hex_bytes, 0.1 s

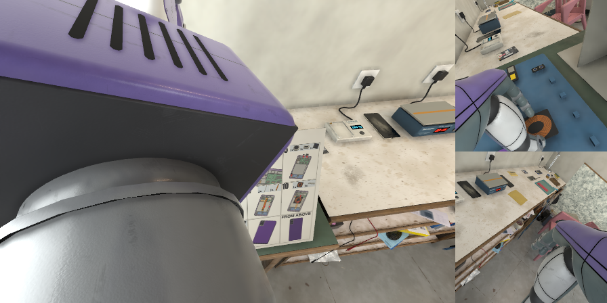R 291 131 16, 0 100 0, 94 0 34, 96, tips 15 -12 123, 21 106 124, 4 106 125, -13 107 122. L 4 498 421, 5 97 -25, -99 2 -14, 19, tips 15 -23 125, 15 -70 126, 6 -44 74, -10 -40 66. Base. Head 70 50. Camera 1384, 0 76 65, 100 0 0

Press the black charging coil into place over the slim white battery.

800800800800800800000800800800800800800800800800800800800800800800800800800FDF8007E57FC8038187FD8008017EC8008047E4800800800800800
